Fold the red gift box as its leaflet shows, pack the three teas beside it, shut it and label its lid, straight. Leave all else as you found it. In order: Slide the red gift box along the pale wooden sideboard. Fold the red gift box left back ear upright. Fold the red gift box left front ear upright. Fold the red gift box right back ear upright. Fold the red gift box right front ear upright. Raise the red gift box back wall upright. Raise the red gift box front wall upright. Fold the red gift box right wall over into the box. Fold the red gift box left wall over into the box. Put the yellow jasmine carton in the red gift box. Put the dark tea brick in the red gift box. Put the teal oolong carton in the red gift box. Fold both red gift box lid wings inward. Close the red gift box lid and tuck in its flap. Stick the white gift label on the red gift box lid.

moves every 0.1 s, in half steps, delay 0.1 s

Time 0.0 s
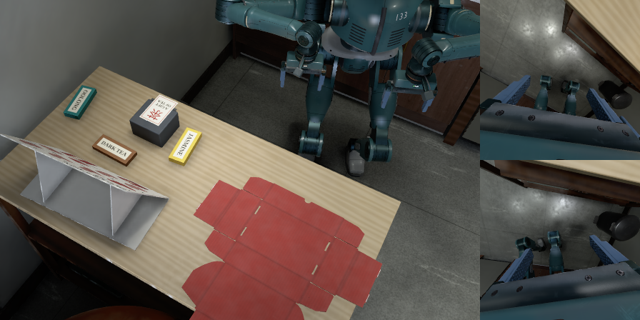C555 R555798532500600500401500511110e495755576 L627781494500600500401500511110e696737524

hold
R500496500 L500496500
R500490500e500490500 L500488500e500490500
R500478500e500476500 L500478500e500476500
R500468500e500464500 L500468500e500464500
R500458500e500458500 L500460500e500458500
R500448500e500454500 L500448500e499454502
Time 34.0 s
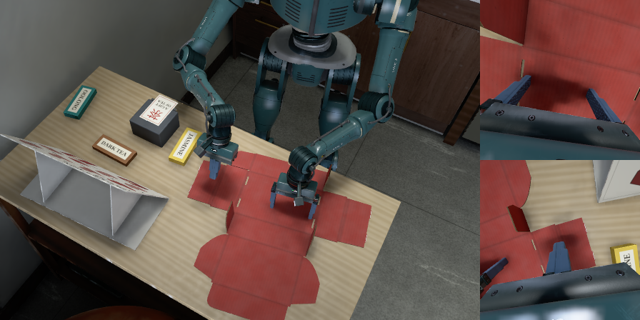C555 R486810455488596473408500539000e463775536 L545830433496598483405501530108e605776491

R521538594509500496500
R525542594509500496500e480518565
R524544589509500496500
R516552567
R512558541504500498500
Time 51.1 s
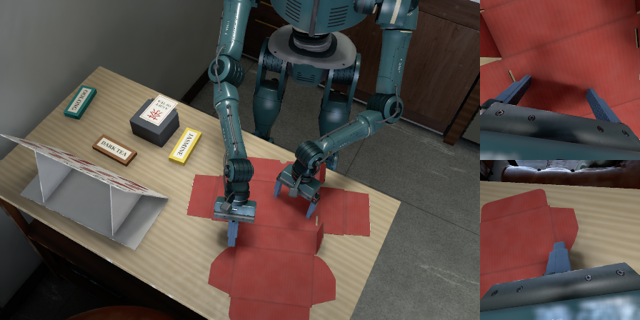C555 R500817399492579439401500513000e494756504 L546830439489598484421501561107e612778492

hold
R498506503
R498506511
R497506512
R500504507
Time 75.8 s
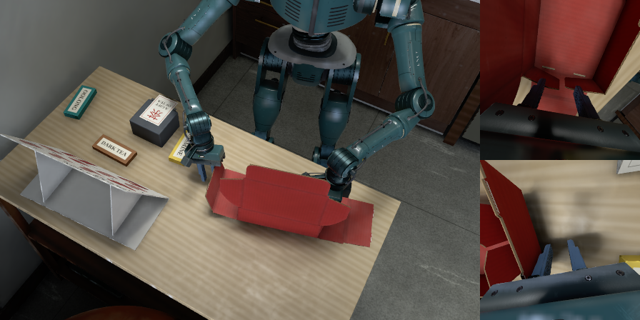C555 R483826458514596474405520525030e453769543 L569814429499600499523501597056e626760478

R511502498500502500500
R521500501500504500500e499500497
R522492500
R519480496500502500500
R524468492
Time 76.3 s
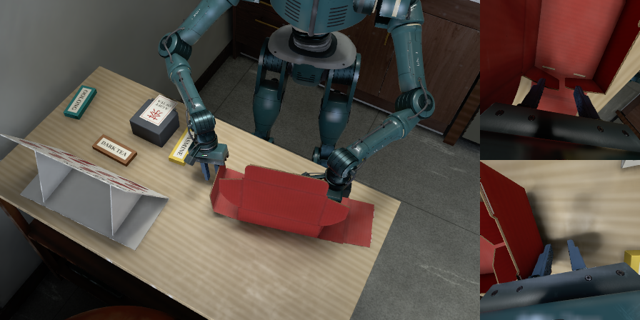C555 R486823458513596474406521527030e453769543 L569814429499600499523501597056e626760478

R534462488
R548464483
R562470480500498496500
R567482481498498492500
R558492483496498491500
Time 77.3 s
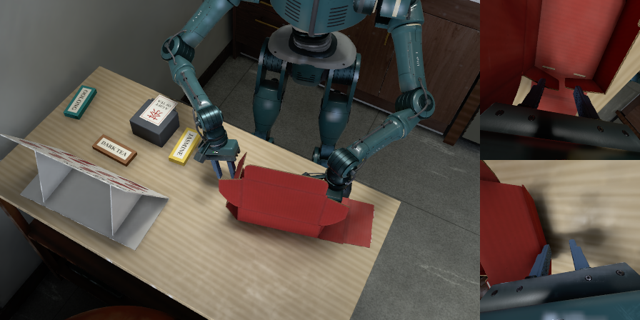C555 R492819456525593472408531523045e454770542 L570814429499600499523501597056e626760478

R429478488502492489511
R452446474501492484500
R479434463500492481500
R498452470
hold
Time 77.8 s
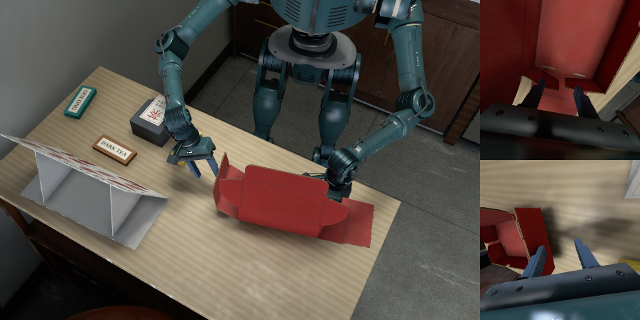C555 R482807451538589474411542517056e452764538 L570814429499600499523501597056e626760478

R500500496500500500500
R500502496
R505504496499500497507
R527512487500494486500
R551520476498490473505
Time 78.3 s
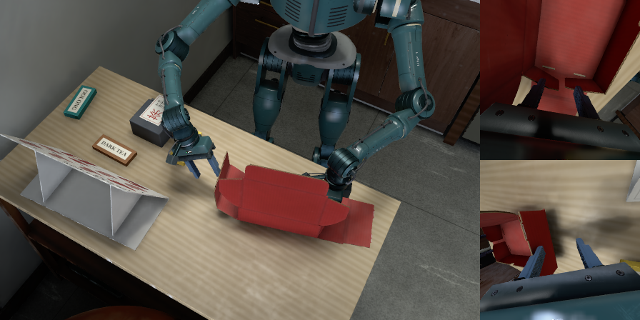C555 R483807450539588474412544516063e452764538 L570814429499600499523501597056e626760478

R563528476496490465500
R560532481494492465500
R554534487493496470500
R548528488495498478500
R542516489498498492500
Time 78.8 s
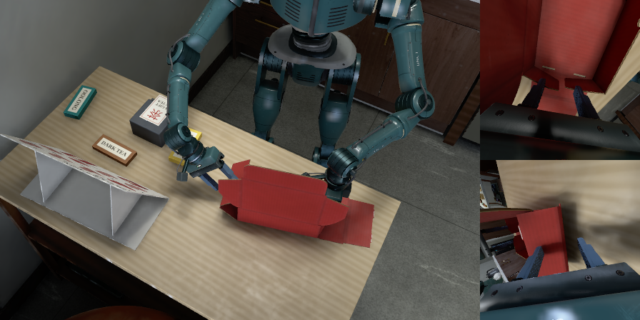C555 R498814445565571473428569508066e462772534 L569814429499600499523501597055e626760478

R539500487501500506497e508496488
R539486487505502518500
R541480488507504526504
R549488486507504530500
R550500485506504532500
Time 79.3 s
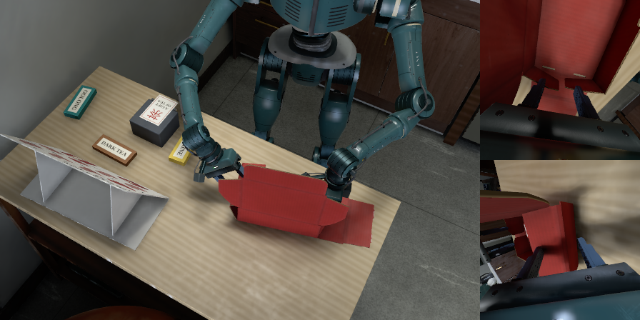C555 R509811443553581475419557511067e464769529 L569814429499600499523501597055e626760478

R538516481503504533500
R522528481497506534494
R512538481491506532500
R505540484488506533489
R501538487490506527500
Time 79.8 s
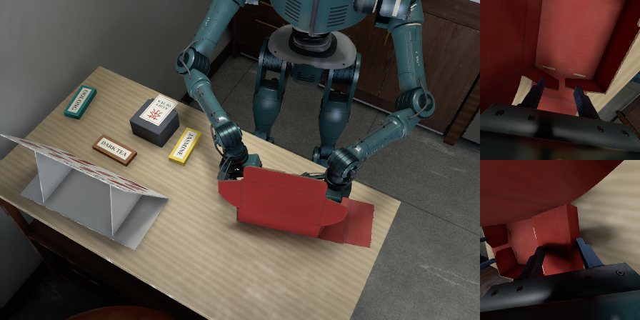C555 R513816440525592470406530515057e469768524 L569814429499600499522501597056e626760478

R501532487492504521493
R499528487492504516500
R500528488492504516490
R493530488489506521486
R492528486485508524490
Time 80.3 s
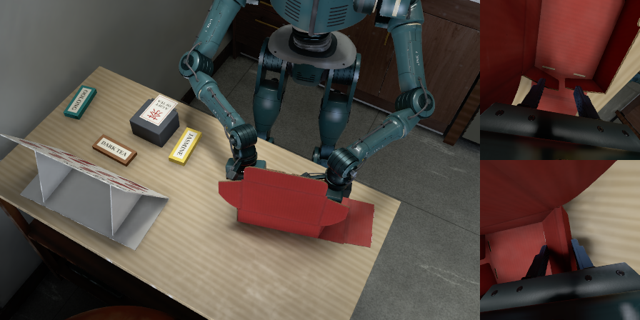C555 R511821438504592462402512519039e472769523 L570814429499600499522501598056e626760478

R492524483481506519486
R492520483479502510490
R497510486484496495490
R496502491492492486490
R497498493496492483490
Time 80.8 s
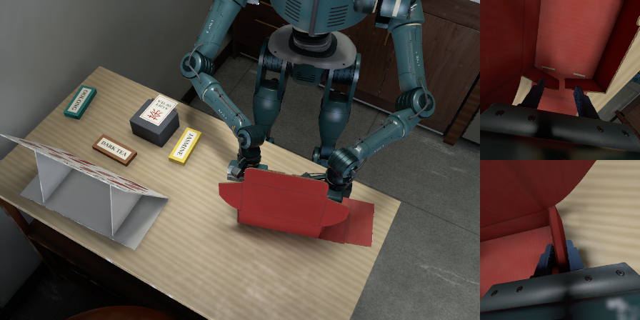C555 R509824436496586450402507520021e472772525 L570814429499600499522501598056e626760478

R500498496497492486491
R500500496498496496491
R500500496500502504492
R500498496502506508493
R499500497502506508493
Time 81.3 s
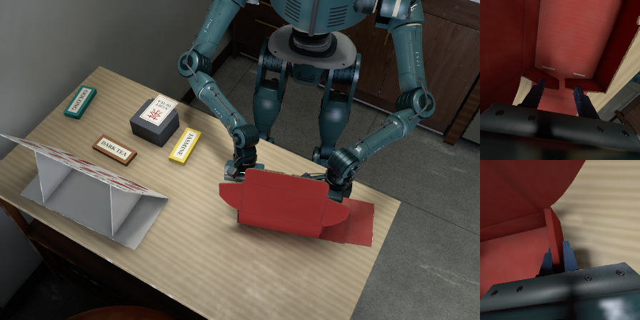C555 R508823436497586449402508519013e470772527 L570814429499600499522501598056e627760478

R499502497502506508494
R502502497503504507495
R502504497502504504495
R502506497502502501495
hold
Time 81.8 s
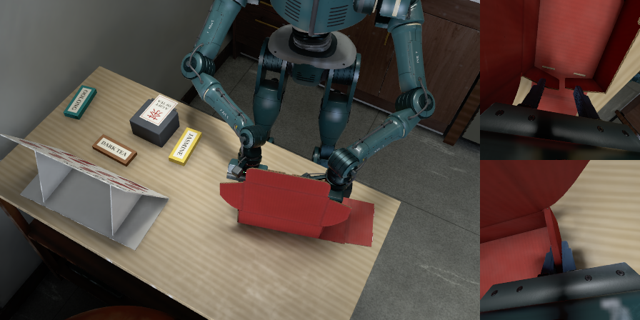C555 R507823436489586451402500522009e472771524 L570814429500600499522501598056e626760478

hold
R500524496
R500540496502504501510e511506498
R502536497502504501505
R499532497
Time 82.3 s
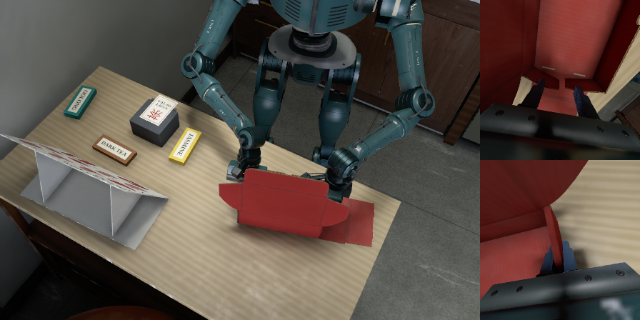C555 R508826436490586450402501522018e473771524 L570814429499600499522501598055e626760478

hold
R495522497502504504493
R496522495501504503493
R500520496499502502494
R500520496499500502495
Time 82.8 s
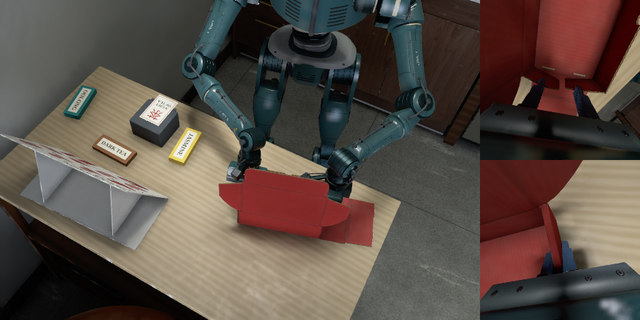C555 R507826436489587451403501523010e473772524 L570814429499600499522501598055e626760478

R500520496499500502495
R500520496501502503495
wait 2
R500532496
R500540496501502503510
R500542496501502503507
R500542496
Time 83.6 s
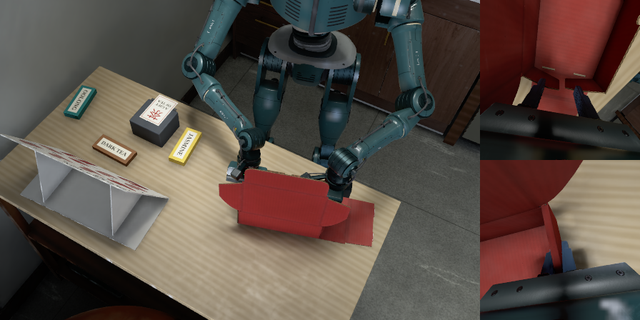C555 R507826436490587451402501522012e473772524 L570814429499600499522502598055e626760478

hold
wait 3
R499538494497504505500
hold
hold
R499534494498504506493 L496526507504502498460
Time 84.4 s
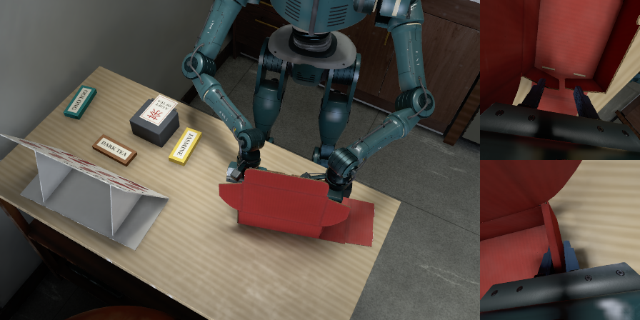C555 R508826436491587452402502522016e473772524 L570814429499600499522502598055e626760478

R499530494498504506484 L490514508504502498460
R499524494 L497478505504500498460
R499520494 L506440494502494501460
R497520498498504503500 L519432493502470501467
L528456497502444501500
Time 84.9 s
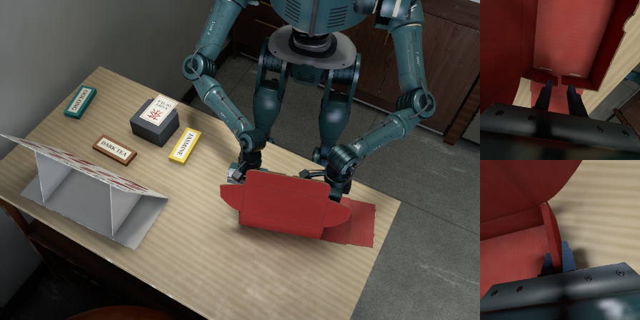C555 R508826435490587452402501522009e473772523 L570806429500600500519500598020e628757477

L539480494503428499500
L547492490502424501500
L548500488498424503500
L550504485494424506500e543510518
L552510481492424509500
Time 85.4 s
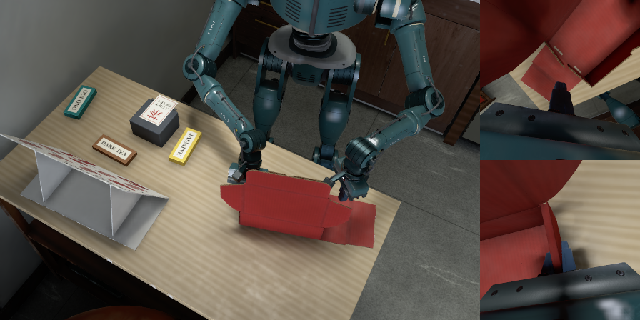C555 R508826435490587452402501522009e473772523 L579802428499600499462500593000e634759479

L554514478489424510500
L553520479489424510500
L551520480489424510500
L550524482489424510500
L548532483489430510500
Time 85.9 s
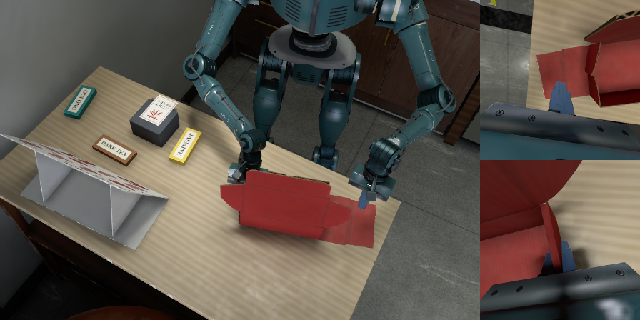C555 R508826435490587452402501522009e474771524 L594805423496599485409502541000e646765487

L553554484493454507500
L557576484
L552590486500496500500
L537590490
L518574495
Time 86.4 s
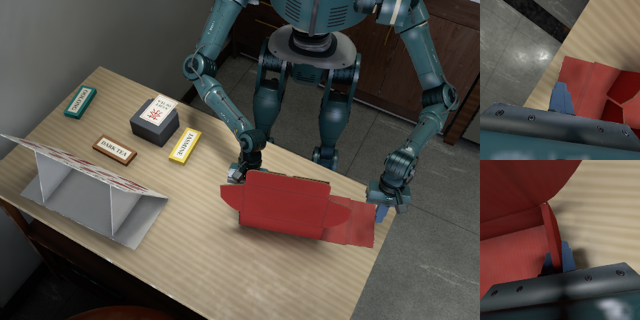C555 R508826435490587452402501522009e474771524 L607820420497598480401500515000e650769493

L504554498
L499532497
hold
L501510498
hold
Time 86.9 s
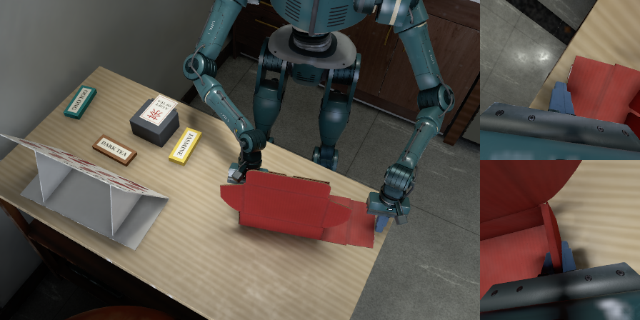C555 R508826435490587452402501522009e474771523 L609831419497598480401500515000e649771494

hold
L497508501500498500500
L496506502500496500500
L491506504
L488504504
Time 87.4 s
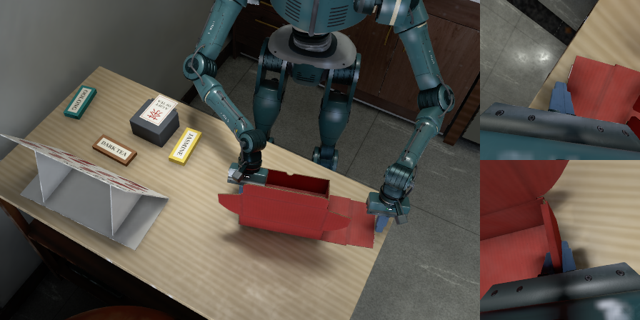C555 R508826435490587452402501522009e474771523 L609831419497598479401500513000e649772495

L488498504
L492488502503502507500
L489476502503504514500
L485466502503504521500
L476462504503506528500
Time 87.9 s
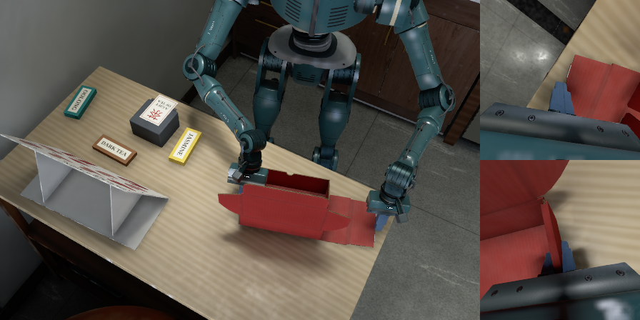C555 R508826435490587452402501522009e474771524 L608827420492598480401495514000e651771495

L465458506505508534500
L452464517505508534500
L441476529506508532500e509508513
L427492548506508528500e506516520
L429502552503506521500
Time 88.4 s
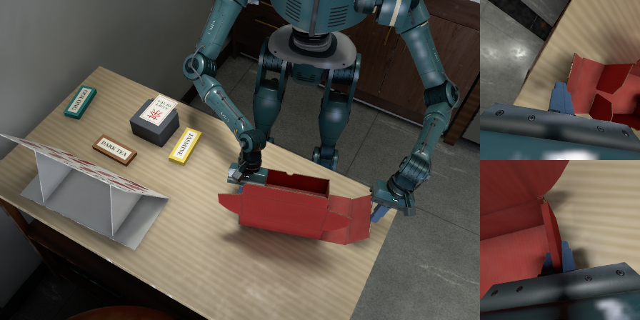C555 R508826435490587452402501522009e473771524 L601819423468593484406471518000e653771497

L453522548502502508500
L479544541502500494500
L506552528500496478500
L514550519499494468500
L514542511498494463500
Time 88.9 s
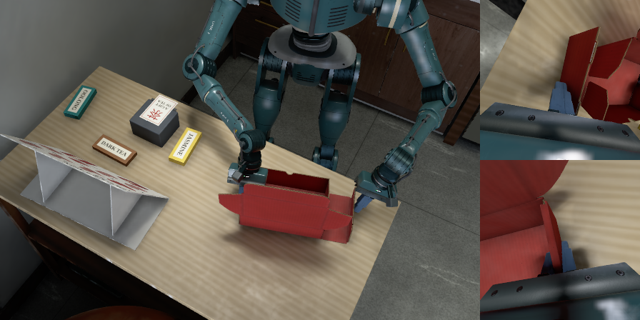C555 R508826435491587452402501521009e473771524 L593826433470594483405473518000e653776502

L507530504496494465500
L498516503497494472500
L492504502498496480500
L490496501
L493484500500500500500
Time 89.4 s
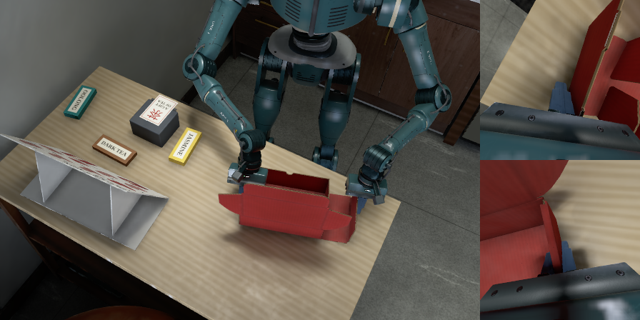C555 R508826435491587452402501521009e473771524 L594831435495598480401498514000e648776499

L491472499501502510500
L487464501501504517500
L477458502502504520500
L468454506503504518500
L454460509504504517500
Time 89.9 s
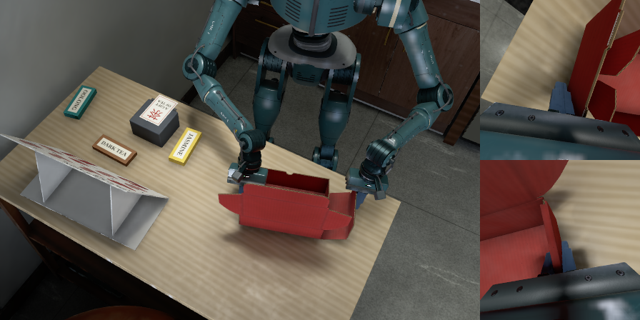C555 R508826435491587452402501521009e473771524 L591822435483597481402486516000e651775500

L444468510502502515500
L435482513503502514500
L440494512502502511513
L487506501504502509500
L535516489501504510526
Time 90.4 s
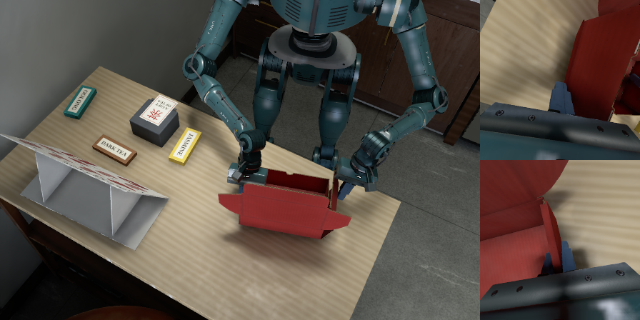C555 R508826435491587452402501521009e473771523 L577815438472594483405475518006e646777499

L568530479504504509500
L572534472504506509521
L573512463506506509500
L567480458506508509519
L539446454506508513500
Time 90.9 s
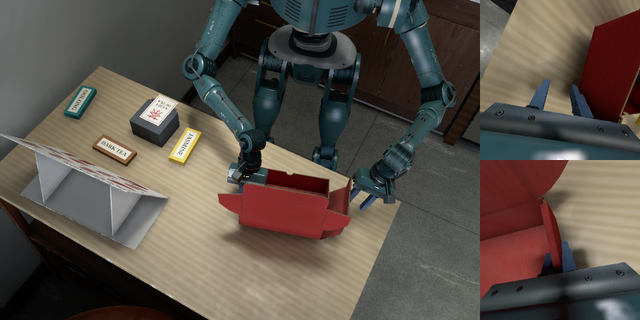C555 R508826435491587452402501522009e473771524 L594820432463592489408466521045e655773500

L507434459506508516500
L494452472505506510500
hold
hold
L498502499
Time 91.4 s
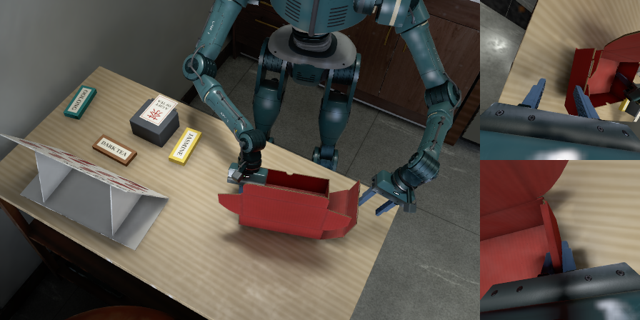C555 R508826435491587453402501522009e473771523 L597809425455589495413457524055e653769495

L494504498501500503507
L472510499505502515500
L448518503509506527510
L437526505510506533500
L441532507509506534500
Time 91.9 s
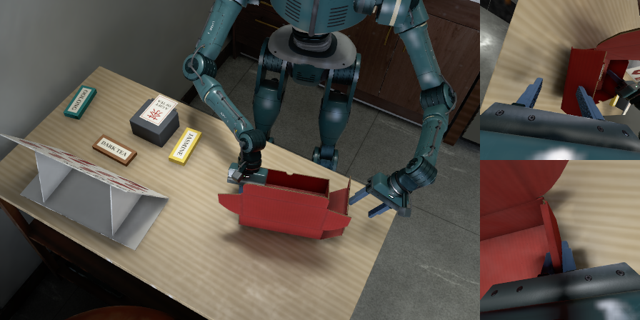C555 R508826435491587453402501522009e473771523 L590811426444583499420446524066e650771495

L448532507507504530500
L454528506503502521500
L458514506501500506500
L461500506500500493497
L459486509497498482500
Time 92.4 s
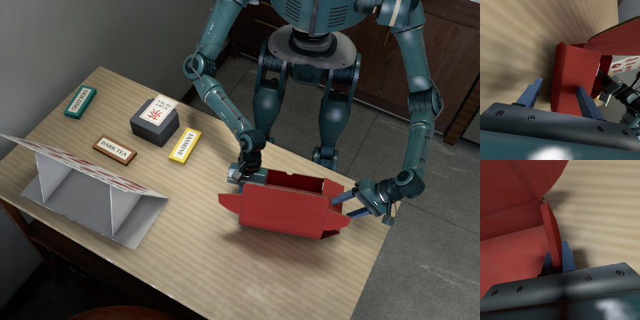C555 R508826435491587453402501522009e473771523 L577816428430571504432431523066e642776496

L457482508496496473503
L450488511495496471500
L447502509494496468500
L458518502489496469500
L473528494482494472495
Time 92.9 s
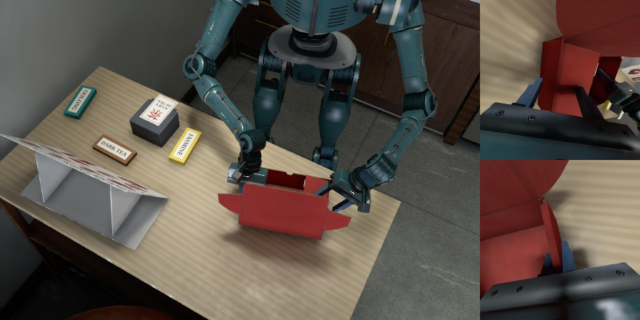C555 R508826435491587453402501522009e474771523 L565814430451587497415453524067e636775492

L485536490478494474500
L493540488477492473491
L499534487479494477500
L500528488485494483493
L505524489485494486500
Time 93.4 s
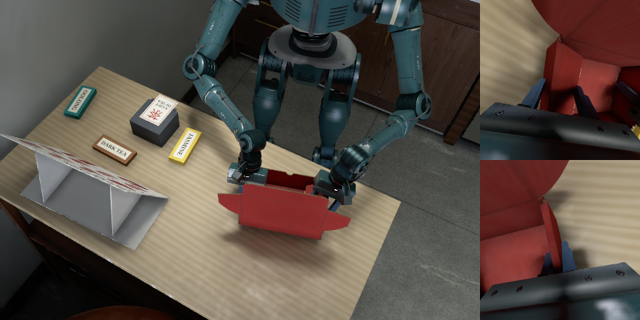C555 R508826435490588453403501522009e474771523 L563821428470593477406476526050e633776492

L504524490485494486490
L509524487482492484490
L506524483477492483490e498506503
L508522479474492488490e505506508
L506514480476496497467
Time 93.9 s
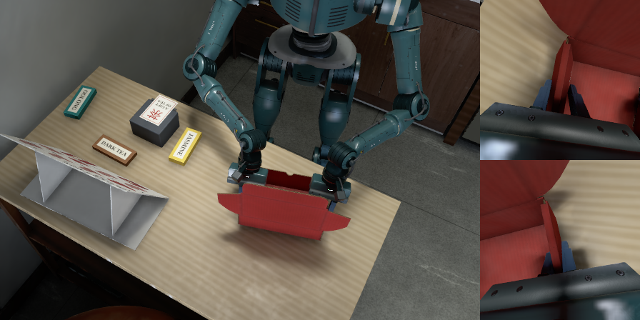C555 R508826435490588453403501522009e474772523 L565826425485590458403494522030e632778494

L507506485486502508500
L503496492498508515500
L499494494504510517500
L500492496502508515500
L502492497502504508500
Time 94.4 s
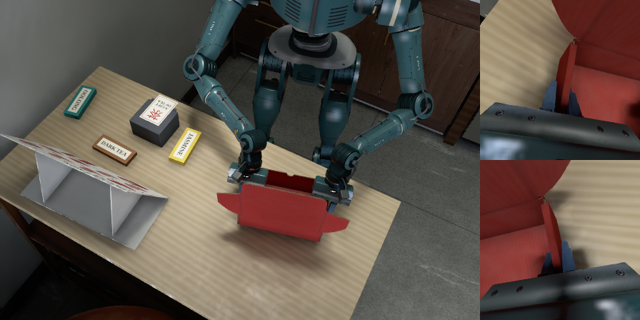C555 R508826435489588453403501524009e474771523 L566826423479586454404490525015e636779495

L502494497502500501500
L502494497499498497500
L503496499499496494500
L501498498500494493500
L499498497500496496500
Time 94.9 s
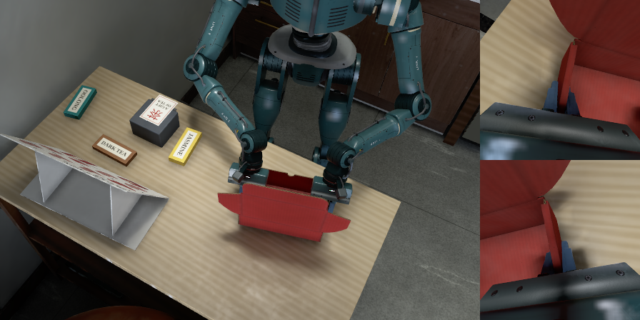C555 R509826435489588453403501523009e474771523 L568826423490587451402500521009e633778494

L499500497500498500500
hold
hold
hold
L499518497
